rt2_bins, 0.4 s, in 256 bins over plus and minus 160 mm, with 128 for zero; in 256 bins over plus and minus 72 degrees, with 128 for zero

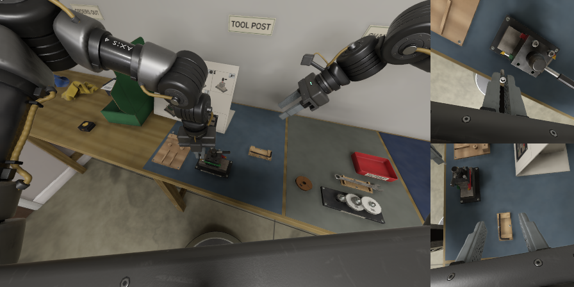R 506 -269 244, 17 55 -82, 96 -29 0, 50. L 418 26 133, 0 0 -100, -11 -99 0, 9. Base. Head -4 51. Camera 126 -6 559, 62 -5 -78, -8 -100 0

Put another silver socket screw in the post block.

0 128 128 128 128 128 128 139 127 92 124 128 128 121 254 128 128 128 128 128
